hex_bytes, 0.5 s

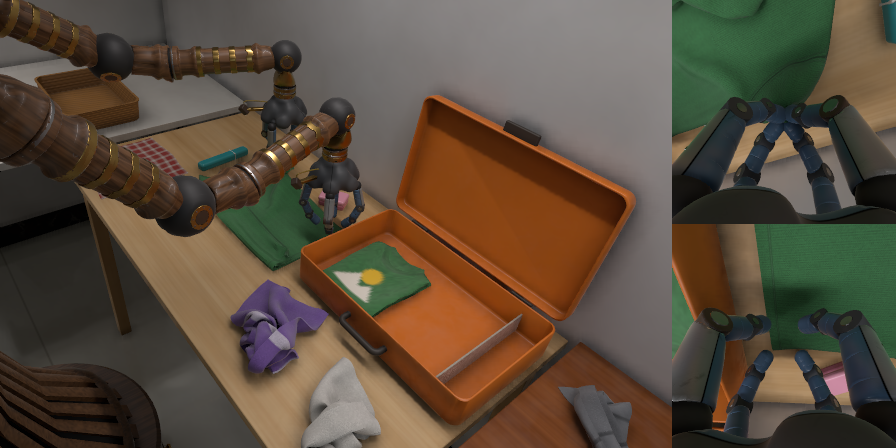R 54 799 1050, 3 100 -4, 12 4 99, 51, tips 0 -35 179, 36 2 179, 0 36 179, -35 0 179. L -87 763 1299, 0 100 0, -87 0 49, 5, tips 0 13 174, 10 2 173, 1 -11 173, -11 1 173. Base. Camera 850, 5 61 79, 100 -8 0

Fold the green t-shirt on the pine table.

7D986A86E7AE8527E3BE18008167FB7F27F18017FF7F180180F8018018048027F8800800800FFF800800800800800800800800800800800800800800800
